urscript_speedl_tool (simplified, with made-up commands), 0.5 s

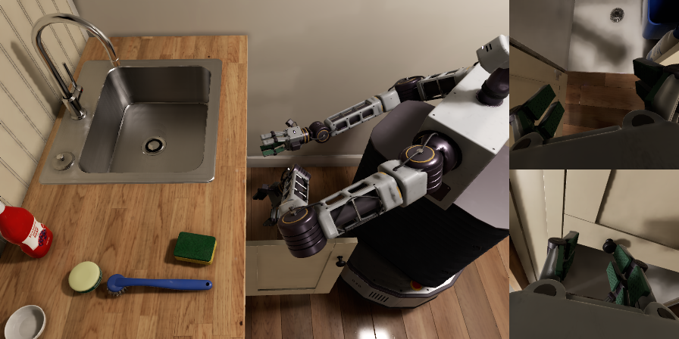R 32 1148 890, -96 -1 -29, -1 100 0, 58. L 17 1292 668, -54 82 -18, -32 0 95, 112. Camera 1792, -1 83 56, 100 1 0

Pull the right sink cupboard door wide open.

right: speedl(in_tool([0.000, 0.060, 0.000, 0.00, 0.00, 0.00]), a=5)
right: rq_move(123)
left: speedl(in_tool([-0.035, 0.000, 0.048, 0.00, 0.00, 0.00]), a=5)
left: rq_move(0)
